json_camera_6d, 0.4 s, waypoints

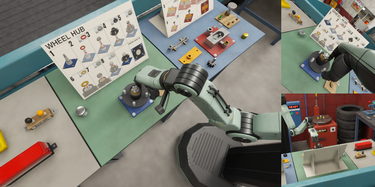R 23 -9 621, -1 39 92, -73 -63 26, 31, tips 20 24 149, 18 94 150, 8 53 89, -14 48 80. Camera 709, 1 -39 -92
{"arm": {"position": [0.023, -0.009, 0.621], "rotation": [-0.687, 0.666, -0.292, -0.727, -0.635, 0.262], "gripper": 0.031, "thumb": [0.020, 0.024, 0.149], "index": [0.018, 0.094, 0.150], "middle": [0.008, 0.053, 0.089], "ring": [-0.014, 0.048, 0.080]}}

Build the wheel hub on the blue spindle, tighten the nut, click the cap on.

{"arm": {"position": [0.008, 0.018, 0.609], "rotation": [-0.678, 0.673, -0.294, -0.735, -0.626, 0.261], "gripper": 0.026, "thumb": [0.020, 0.024, 0.149], "index": [0.019, 0.086, 0.149], "middle": [0.008, 0.053, 0.089], "ring": [-0.014, 0.048, 0.079]}}
